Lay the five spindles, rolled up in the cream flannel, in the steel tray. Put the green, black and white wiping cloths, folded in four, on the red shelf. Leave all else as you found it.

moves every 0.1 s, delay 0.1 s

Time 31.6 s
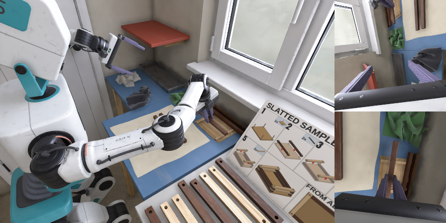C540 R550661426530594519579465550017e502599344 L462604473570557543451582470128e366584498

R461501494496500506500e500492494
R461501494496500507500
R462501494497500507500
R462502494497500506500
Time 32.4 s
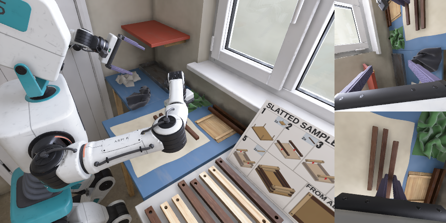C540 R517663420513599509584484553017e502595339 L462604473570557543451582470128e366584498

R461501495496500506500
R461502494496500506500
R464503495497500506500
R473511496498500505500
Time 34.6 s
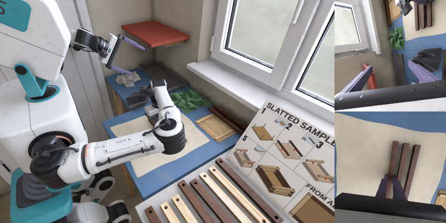C540 R491673416500600500585500553017e502600342 L462604473569557543451582470128e366584498

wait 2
R499500500500500500515
R500500500500500500507
hold
R500500500
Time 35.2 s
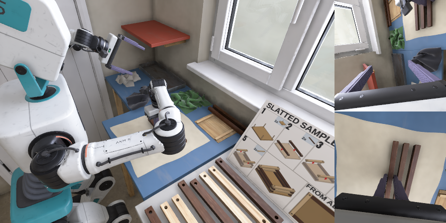C540 R491673416500600500585500553031e502600342 L462604473570557543451582470128e366584498

hold
hold
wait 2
R500495500
R501489500500500500513
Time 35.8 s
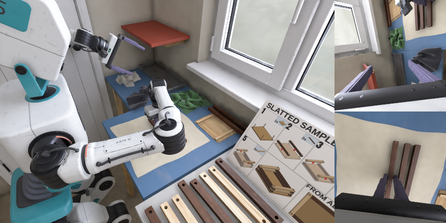C540 R491673416500600500585500553024e502600342 L462604473570557543451582470128e366584498

R503486502
R506486503499500501540
R510491507499500501540
R514496509500500500540
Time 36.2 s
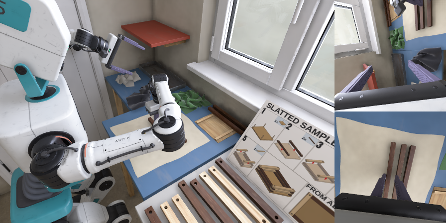C540 R493667417499600500585501553043e502598342 L462604473570557543451582470128e366584498

R513499508500500500540
R509499506500500500534
R504500503
R502500501
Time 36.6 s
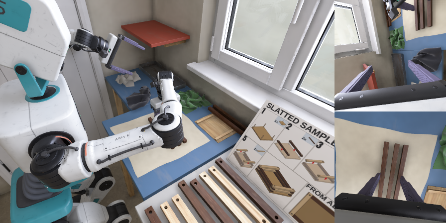C540 R497666420499600499585501553072e501598345 L462604473569557543451582470128e366584498

R501500500
hold
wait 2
R500504500
R500508500501500499500
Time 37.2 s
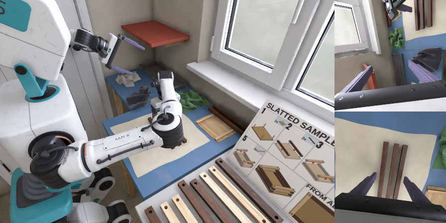C540 R498666420499600500585501553098e501598345 L462604473570557543451582470128e366584498

R500512500
R500513500
R500511500
R500507500
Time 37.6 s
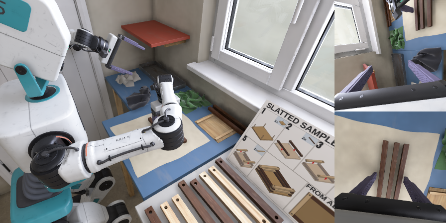C540 R498671420500600500585500553098e501600345 L462604473570557543451582470128e366584498

hold
hold
hold
R500500500500500500490
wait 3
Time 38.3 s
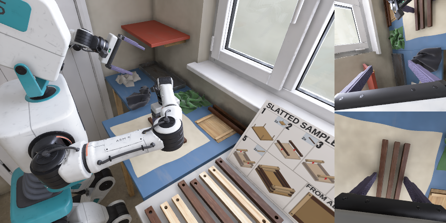C540 R498673420500600500585499553098e501601345 L462604473570557543451582470128e366584498

hold
hold
R500500500500500500494
hold
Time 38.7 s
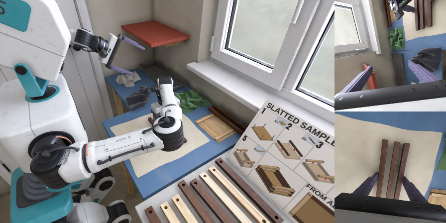C540 R498673420500600500585499553088e501601345 L462604473570557543451582470128e366584498

hold
hold
R500500500500500500494
hold
hold
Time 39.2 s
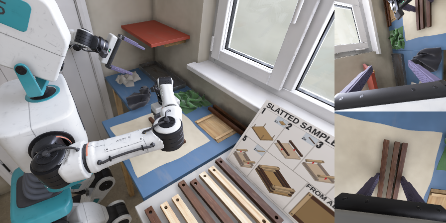C540 R498673420500600500585499553076e501601345 L462604473570557543451582470128e366584498

hold
R500500500500500500494
hold
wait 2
R500500500500500500494
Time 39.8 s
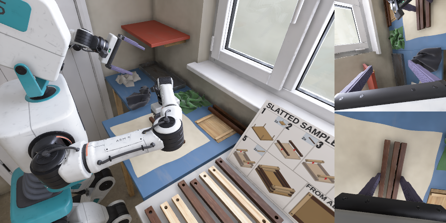C540 R498673420500600500585499553070e501601345 L462604473570557543451582470128e366584498

hold
hold
hold
R500500500500500500495
hold
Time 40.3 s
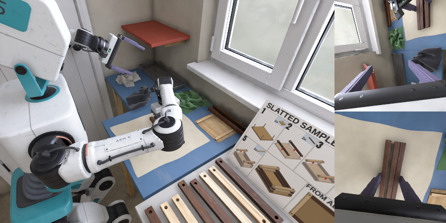C540 R498673420500600500585499553064e501601345 L462604473570557543451582470128e366584498

R500500500500500500495
hold
R500500500500500500496
hold
hold
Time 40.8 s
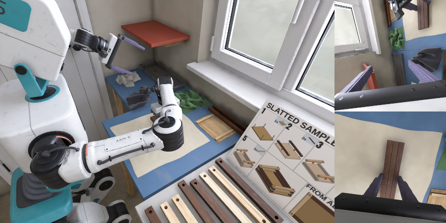C540 R498673420500600500585499553053e501601345 L462604473570557543451582470128e366584498

R499500500500500500507
hold
hold
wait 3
R500500500500500500514
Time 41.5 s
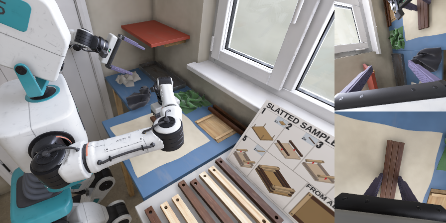C540 R498673420500600501585499553053e501601345 L462604473570557543451582470128e366584498

R500500500500500500511
hold
hold
hold
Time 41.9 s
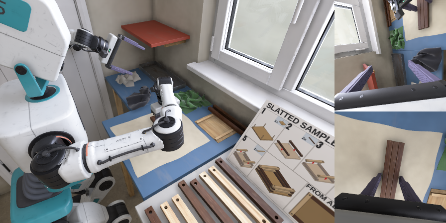C540 R498673420500600501585499553064e501601345 L462604473570557543451582470128e366584498

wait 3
R501489500
R503478500500500500497
R512475501501500497507
R523479503502500495490
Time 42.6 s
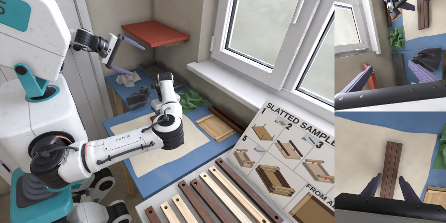C540 R499667420501600501585499553064e501599345 L462604473570557543451582470128e366584498

R535485505504500493500
R544492506506500491490
R547495507506500490500
R548495507506500490485
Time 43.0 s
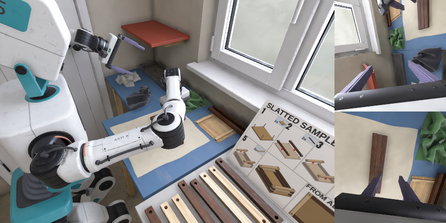C540 R515661422512599508584486553053e501596343 L462604473570557543451582470128e366584498

R547495507506500490500
R547495506507500489495
R547495506507500489500
R547495506506500490495
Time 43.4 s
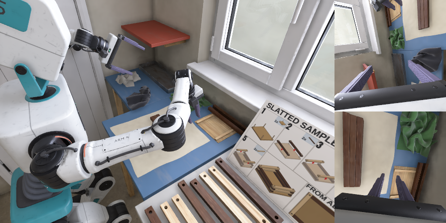C540 R536659426527595517580468551041e502596341 L462604473570557543451582470128e366584498

R547494507506500490500
R547494508506500490495
R546496507506500490500
R544499507506500490500
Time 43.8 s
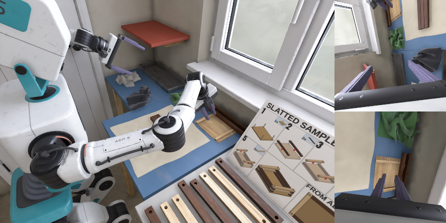C540 R556656429540588525575453547031e502598342 L462604473570557543451582470128e366584498

R537510510505500493500
R529521511503500496500
R519523510
R511517507
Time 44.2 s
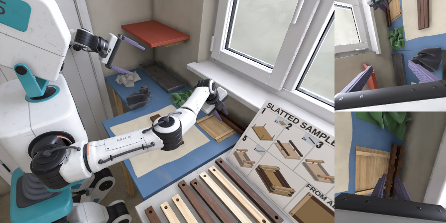C540 R571662433547583529570445544031e501603348 L462604473569557543451582470128e366584498

R504508505
R501503502
hold
hold
hold
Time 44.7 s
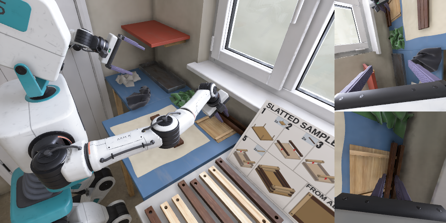C540 R573665434547583530570444544031e499607352 L462604473570557543451582470128e366584498

R500501500
R501502501
R502504501
R502504502
R502504502
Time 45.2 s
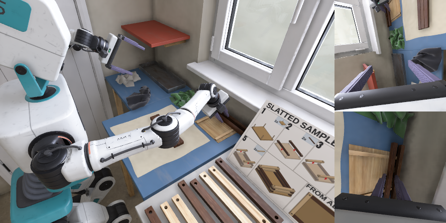C540 R574666434547583530570444544031e499607353 L462604473570557543451582470128e366584498

R502504502
R502505502
R502505501
R502504501
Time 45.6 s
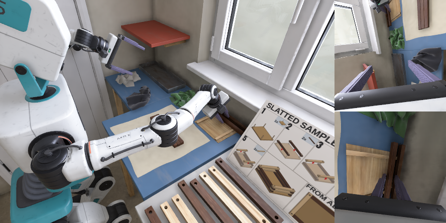C540 R575668435547583530570444544031e498608355 L462604473569557543451582470128e366584498

R503504502
R503504502
R502504502
R502504501
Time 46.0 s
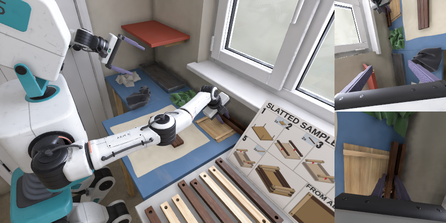C540 R576670436547583530570444544031e496610358 L462604473570557543451582470128e366584498

R500501500
hold
hold
hold
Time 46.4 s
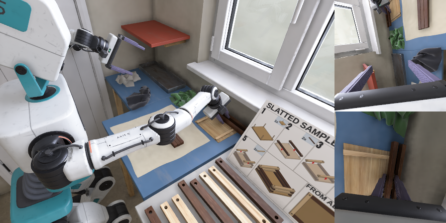C540 R576670436547583530570444544031e496610358 L462604473570557543451582470128e366584498

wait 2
R500501500500500500469
hold
R500501499
hold
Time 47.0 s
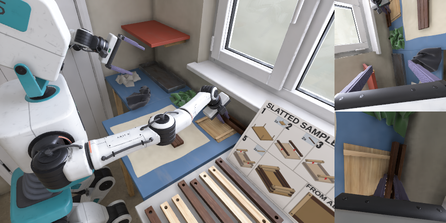C540 R576670436548583530570444544024e496610358 L462604473570557543451582470128e366584498

hold
hold
R496493497
R491485494
R485478493500500501500
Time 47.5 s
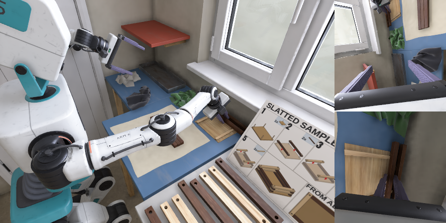C540 R575669435547583530570444544023e497609356 L462604473569557543451582470128e366584498

R480479492499500502500
R474485493497500504500
R468493494496500507500
R464498495495500508500
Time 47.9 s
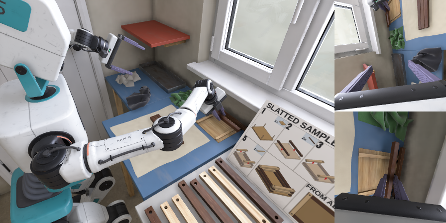C540 R567661432546584528572446545023e501603347 L462604473570557543451582470128e366584498

R463499495495500508500
R462500496495500508500
R463500495495500509500
R463500495495500509500
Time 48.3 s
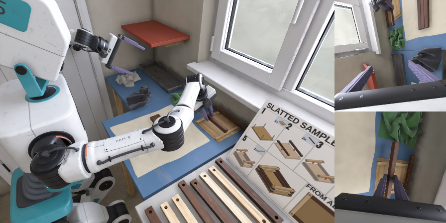C540 R551660430536591522577458548023e502600344 L462604473570557543451582470128e366584498

R463499495495500508500
R463499495495500508500
R463499495495500508500
R463499495495500508500
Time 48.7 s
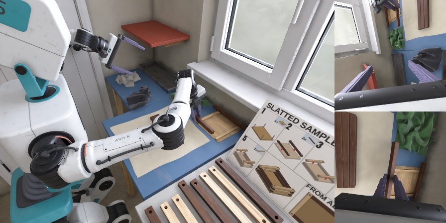C540 R535660427525596515581471551023e501598344 L462604473570557543451582470128e366584498

R462499495495500508500
R463499495495500509500
R463499495495500509500
R463499495495500508500
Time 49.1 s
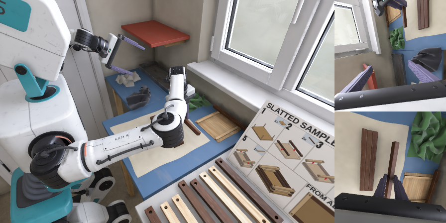C540 R518659425513599508584485552023e501597345 L462604473570557543451582470128e366584498

R464501495495500507500
R471507496496500506500
R480513497497500505500
R490515499499500503500
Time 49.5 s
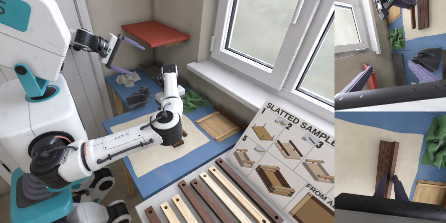C540 R504660422503600501585497553023e500597347 L462604473570557543451582470128e366584498

R496514500
R500509500
hold
hold
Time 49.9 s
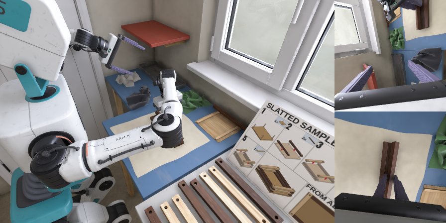C540 R501666422500600500585500553023e501600347 L462604473570557543451582470128e366584498

hold
R500500500501500499500
R500500500502500497500
R501500500503500495500
R502501501504500493500
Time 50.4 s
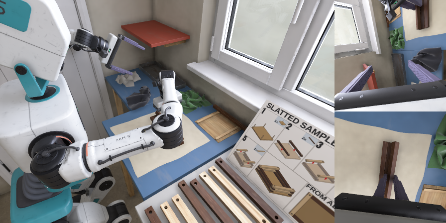C540 R501666422502600501585497553023e501600346 L462604473570557543451582470128e366584498

R502501501505500492500
R502501501505500492500
R501501501504500494500
R500503500503499496500
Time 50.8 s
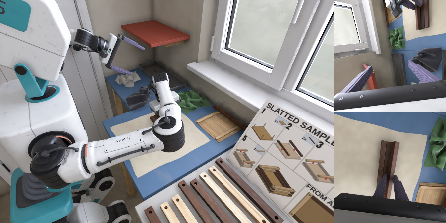C540 R502667422514599508584484552023e502599342 L462604473570557543451582470128e366584498

R500503500
R500504500
R500504500
R500505500
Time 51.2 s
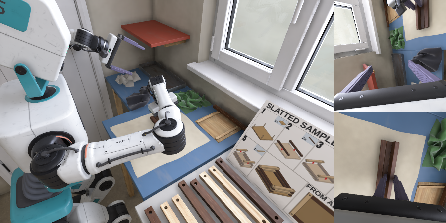C540 R502667423517598511583479552023e502599341 L462604473570557543451582470128e366584498

R500499500
hold
hold
hold
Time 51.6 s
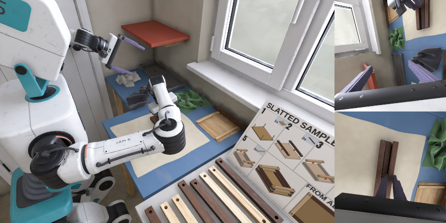C540 R502668423517598511583480552017e502599341 L462604473569557543451582470128e366584498

hold
hold
R500500500500500500514
R500500499500501500512
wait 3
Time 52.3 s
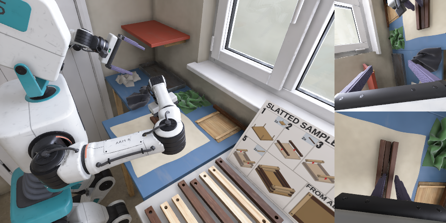C540 R502668422517598511583480552031e502599341 L462604473570557543451582470128e366584498

hold
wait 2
R500490500
R501481500
R508478500501500498500
